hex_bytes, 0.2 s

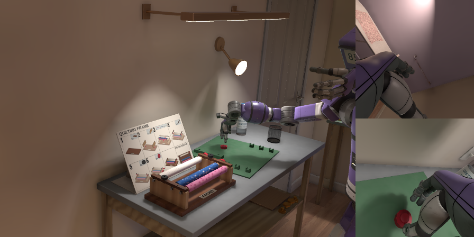R 292 740 1998, -1 100 -3, -7 3 100, 45, tips 15 17 124, 24 77 126, 6 77 125, -10 40 66. L 423 216 1137, -98 1 19, 18 -28 94, 96, tips 15 12 123, 21 -106 124, 4 -106 125, -13 -107 122. Base. Camera 805, 1 30 95, 100 -4 0

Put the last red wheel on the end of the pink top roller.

7FE80C81B7E87E97EF88C800800800800800800800800800800800800800800800800800800000800800800800800800800800800800800800800800800
